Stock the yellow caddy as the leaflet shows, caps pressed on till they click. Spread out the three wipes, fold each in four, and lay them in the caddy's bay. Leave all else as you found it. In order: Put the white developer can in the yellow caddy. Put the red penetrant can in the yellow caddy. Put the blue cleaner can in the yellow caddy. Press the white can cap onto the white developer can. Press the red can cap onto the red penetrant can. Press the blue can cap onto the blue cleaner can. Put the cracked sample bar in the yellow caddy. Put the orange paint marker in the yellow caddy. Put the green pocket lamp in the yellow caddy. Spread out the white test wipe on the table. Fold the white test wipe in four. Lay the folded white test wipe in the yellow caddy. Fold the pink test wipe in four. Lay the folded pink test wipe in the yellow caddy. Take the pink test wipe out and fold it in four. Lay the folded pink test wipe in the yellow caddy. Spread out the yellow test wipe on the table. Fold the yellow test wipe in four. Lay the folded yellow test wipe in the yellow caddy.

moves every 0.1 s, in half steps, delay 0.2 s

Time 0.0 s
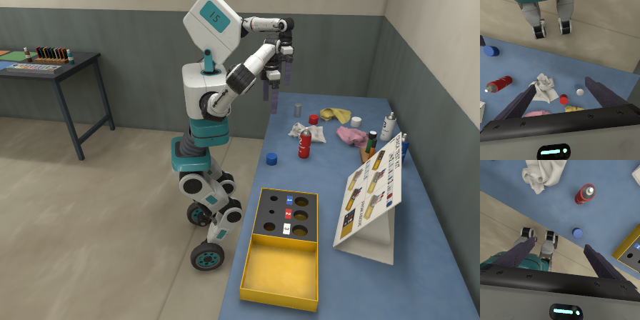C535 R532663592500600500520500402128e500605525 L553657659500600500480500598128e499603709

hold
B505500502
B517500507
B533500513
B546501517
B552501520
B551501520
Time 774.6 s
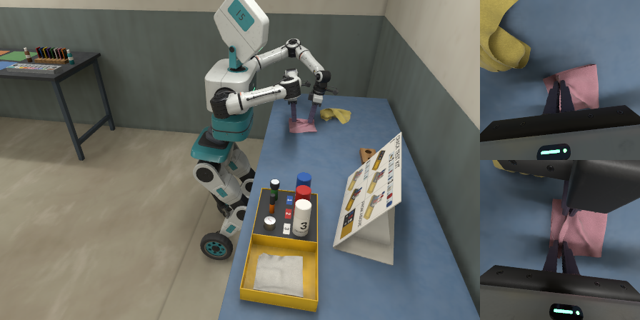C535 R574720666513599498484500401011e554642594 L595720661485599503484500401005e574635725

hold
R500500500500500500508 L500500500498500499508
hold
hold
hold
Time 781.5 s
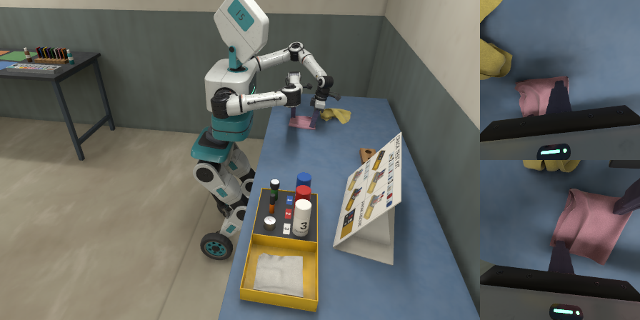C535 R574722683508597523487524404000e555651593 L596723651485599503486500401000e577638715

R502472508
R500466504
R499468502
R502476501
R502488501
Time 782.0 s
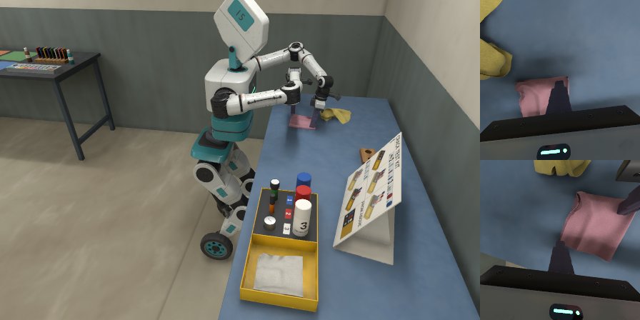C535 R574715685508597525486525404000e555648594 L596723650485599503486500401000e577638715

hold
hold
hold
R501500498
hold
R503500499
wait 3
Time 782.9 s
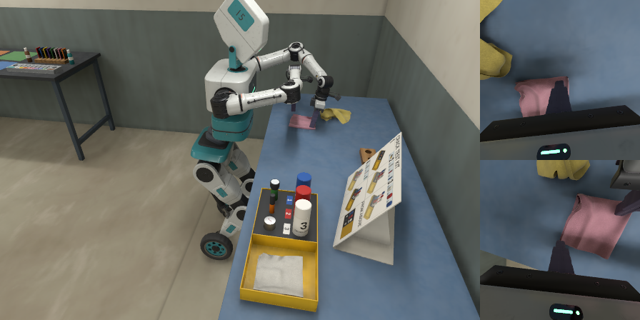C535 R574713685508597525486525404000e555647595 L596723651485599503486500401000e577638715

R499502486496500500500
R498504468489500498500
R497504450483500497500
R496504440479502497500
R496504440479502497500
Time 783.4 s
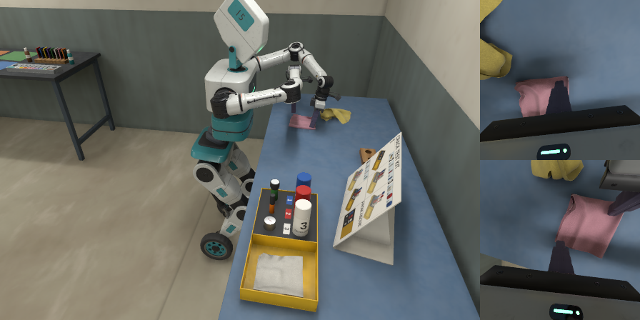C535 R574714678509598517487518403000e555645593 L596723651485599503486500401000e577638715

R496508447480500498500
R497514461487500499500
R500520477491500499500
R501524487494500499500
R501524491496500500500
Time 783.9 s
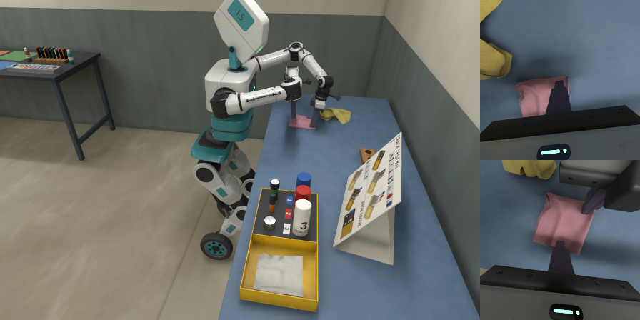C535 R573716667511599503486505401000e554642590 L596723650485599503486500401000e577638715

R501524491496500500500
R501524491496500500500
R500518493
R500512496
R500506496497500501500
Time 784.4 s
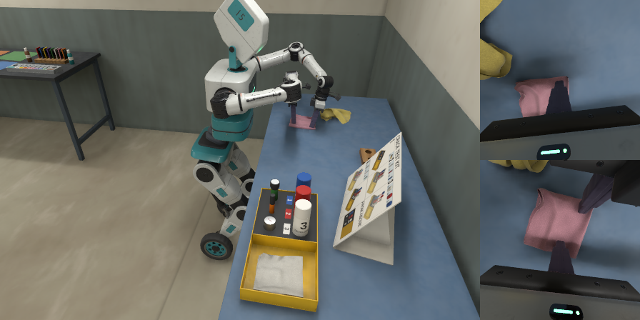C535 R573723664512599499486501401000e555645591 L596723651485599503486500401000e577638715

hold
R501506498
hold
hold
L500500507
L500498512
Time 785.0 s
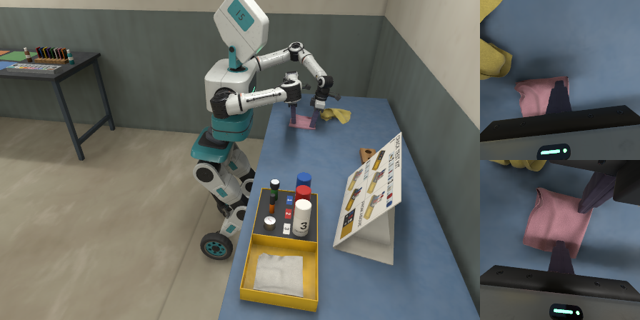C535 R573723664512599498486500401000e555645591 L596723651485599503486500401000e577638715

L499496518
L500496521
L502498524
L502500524503500499500
L502500524
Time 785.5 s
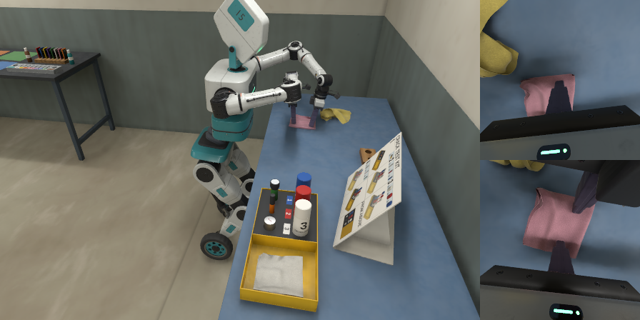C535 R573723664512599498486500401000e555645591 L596722655484599503486500401000e576637720

L502500524e494492515
L501500526502500501500
L502500524503500499500
L502500524
L502500524503500499500
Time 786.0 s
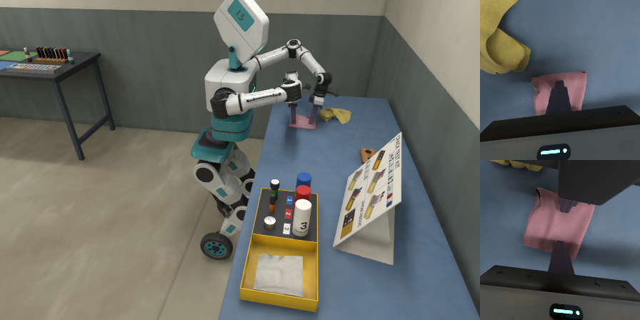C535 R573723664512599498486500401000e555645591 L596722662485599505486502401000e574636724

L504500525
L505502524
L507502523
L510500522502500501500
L510500522
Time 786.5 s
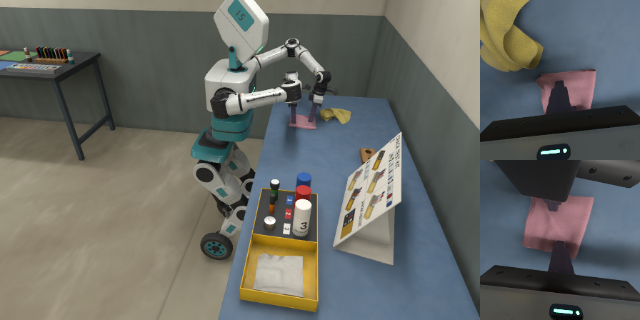C535 R573723664512599498486500401000e555645591 L597722669485599506486503401000e572636729

L507500523
L507500523
L507500523
L509500524
L509500524503500499500
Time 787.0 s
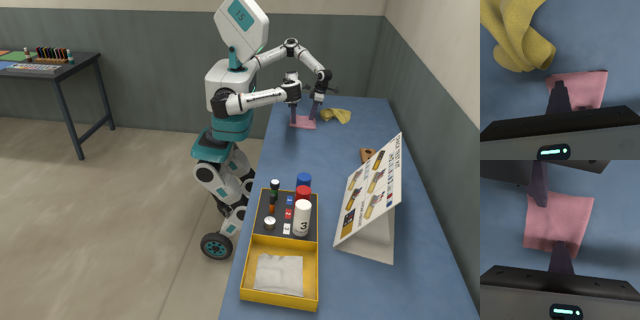C535 R573723664512599498486500401000e555645591 L599722675485599506486504401000e571637733

L508502521
L508500521
R501496498 L505490519
R501484498 L505480512
R500470500 L501472505
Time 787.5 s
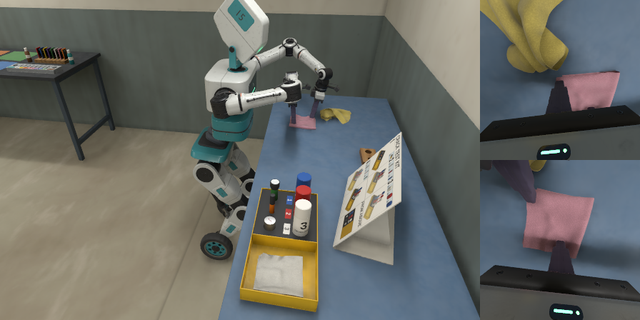C535 R573722664512599498486500401000e555645591 L601721681485599507486505401000e569637736

R500462500 L501466503
R500466500e495476497 L499468502
R500476500 L500478500
R500488500 L500488500
hold
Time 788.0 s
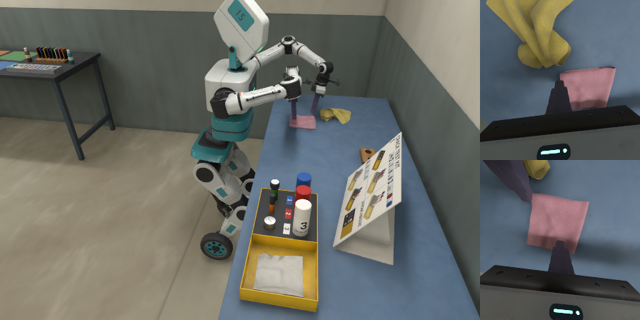C535 R573714663512599498486500401000e554640591 L601714682485599507486505401000e568634737

hold
hold
R501502503500502500540 L500502493500500500540
R501502505500502500540 L497502485500500500540
R503502506500502500540 L494504475497502501540
R504502509500504500540 L491504464497504501540e507494481
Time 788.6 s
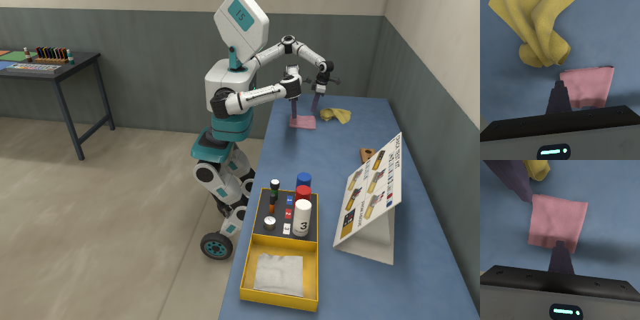C535 R573714664512599498485500401000e554640592 L601713681485599507486505401000e568634736

R506504510500504500540 L488506456497504501540e510496476
R505504512501504498536 L488506453496504500526e511498474
R505506512501504498500 L487506455495504501500
R504508509500504500500 L488508461496504502500
R503512506 L493512468497504501500
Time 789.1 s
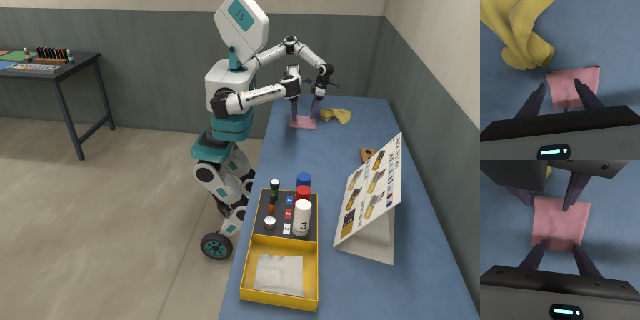C535 R574715667512599498482500402074e553641595 L599714670485599505482502402074e571633729

R503516506500502500500 L495516476
R501516505 L495518488
R499516502 L498516496
R500512500 L500512500
R500506500 L500506500
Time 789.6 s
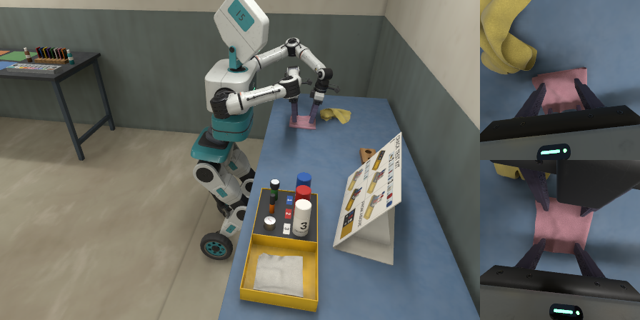C535 R575718668512599497480500402074e553643597 L597718664485599504480501402074e573635726

R500502500 L500502500
hold
hold
R501502498 L500502500
R499504497 L501504498
R500506496 L499508497
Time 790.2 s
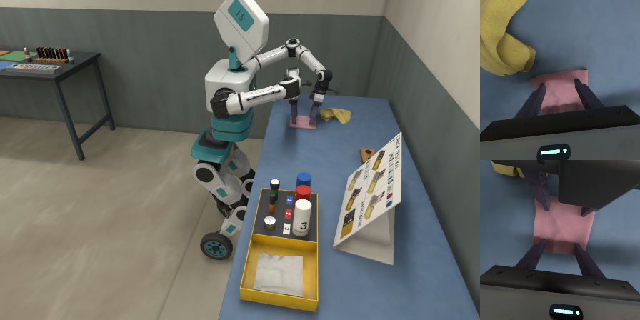C535 R575720668512599497480500402074e554643597 L597720664485599504480501402074e573635726

R500508496 L499508497
R499506497 L499506497
R498504499 L499504497
R500502500
hold
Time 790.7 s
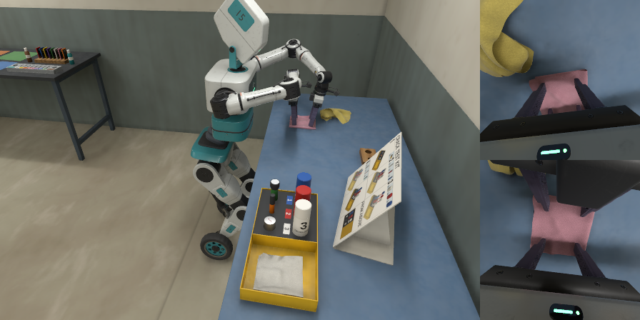C535 R575721667512599497480500402074e554644596 L597721663485599504480501402074e574636725

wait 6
L500502500
R500504500 L500506500
R500508500 L500508500
R497510501 L500508500
R497508501500500500497 L500508500
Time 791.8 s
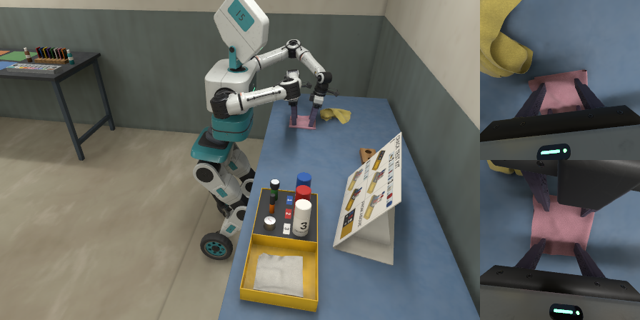C535 R575722667512599497480500402074e554644596 L597722663485599504480501402074e574637725

R500508500500500500509
R500508500 L502506501
hold
hold
hold
hold
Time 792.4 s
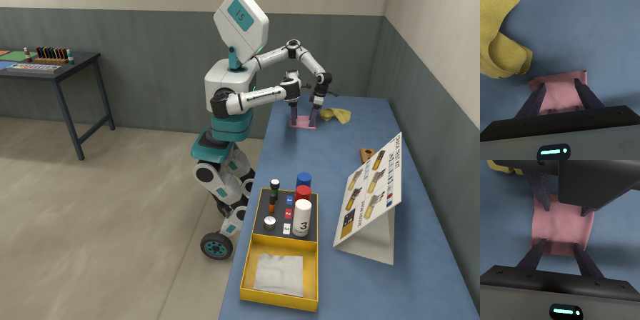C535 R575723668512599498480500402073e554645596 L597723663485599504480500402074e574637725

hold
R498508499499500502490 L500506500500500500490
L500506500500500500490
L500506500500500500490
R500508500500500500500
R501508498500500500497 L502506501499500502490
L501506503
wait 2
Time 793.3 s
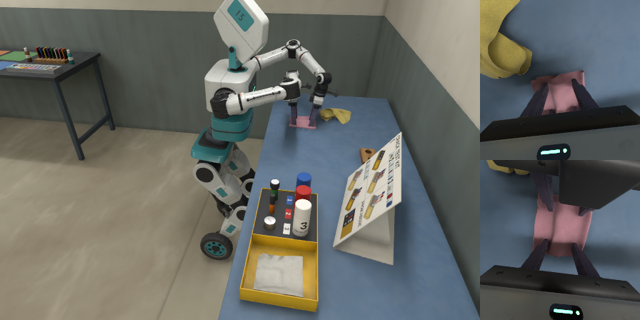C535 R575723668512599498480500402061e554645596 L597723663485599503480500402061e574637725

R500508500500500500490 L499506502500500500490
R500508500500500500490 L499506502500500500490
R498508499499500502497 L500506500499500502497
hold
hold
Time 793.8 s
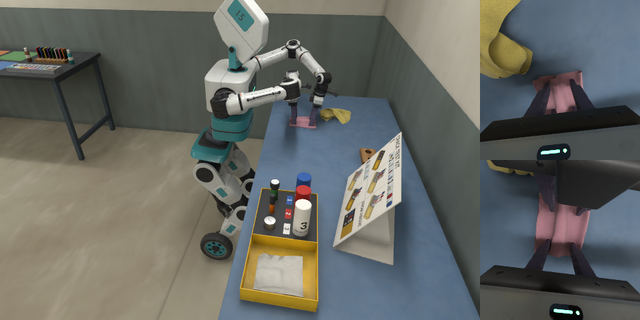C535 R575723668512599498480500402049e554645596 L597723663485599503480500402051e574637725

hold
hold
hold
R500508500500500500490 L500506500500500500490
hold
L499506502499500502497
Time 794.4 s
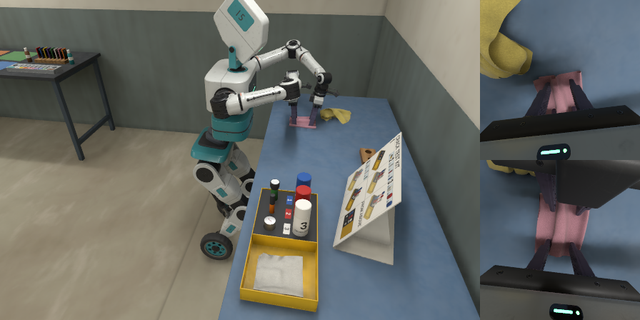C535 R575723668512599498480500402049e554645596 L597723663485599503480500402040e574637725

hold
hold
R499508497500500500497
hold
hold
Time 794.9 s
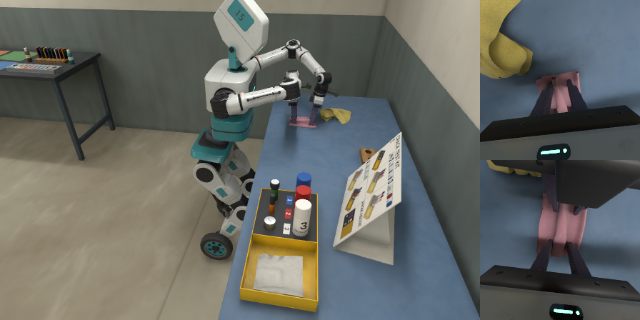C535 R575723668512599498480501402037e554645596 L597723663485599503480500402036e574637725

R500508500497500501490 L500506500502500501490
R500508500497500501490
R499508497499500502497 L499506502
hold
R498508499500500500500 L499506502500500500497
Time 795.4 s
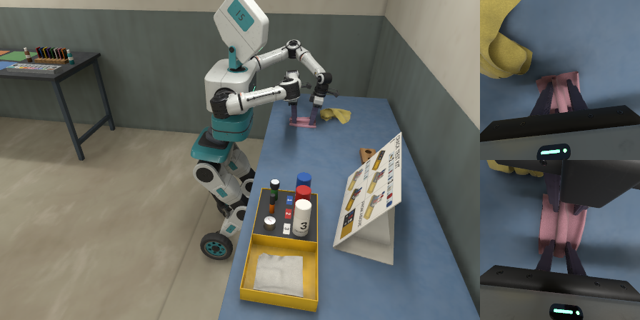C535 R575723668512599497480500402027e554645596 L597723663485599504480501402029e574637725

hold
hold
hold
R501508498499500502490 L499506502499500502490
R501508498499500502490
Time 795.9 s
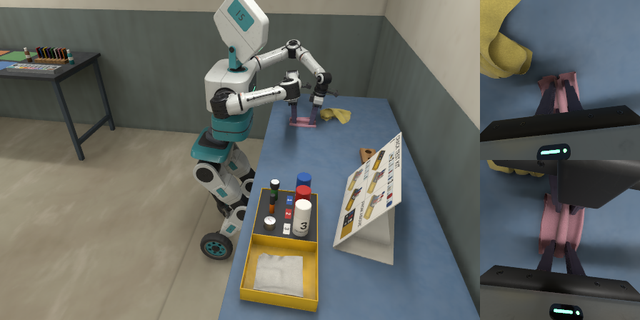C535 R575723668512599498480501402025e554645596 L597723663485599503480500402024e574637725

R498508499500500500495 L500506500502500501497
L500506500502500501500
hold
hold
R501508498499500502493 L499506502499500502493
